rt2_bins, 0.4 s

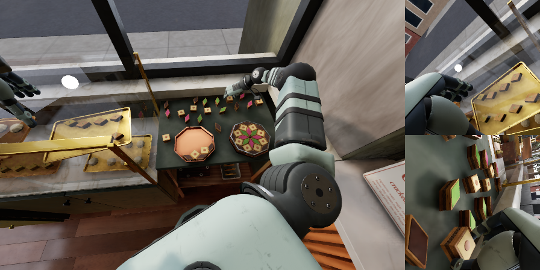R 563 -468 35, 36 -13 -92, 33 94 0, 18, tips 13 17 105, 12 60 105, 6 36 58, -9 35 51. L 471 165 393, 0 0 -100, -100 0 0, 81, tips 13 10 103, 18 -89 104, 3 -89 105, -11 -90 102. Base. Head -30 58. Camera 114 -37 616, 46 -26 -85, -50 -87 0

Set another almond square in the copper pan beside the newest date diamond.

0 98 172 144 128 128 162 245 128 128 128 128 128 128 128 128 128 128 128 128 128 128 128 128 128 128 0 128 128 128 128 128 128 128 128 128 128 128 128 128 128 128 128 128
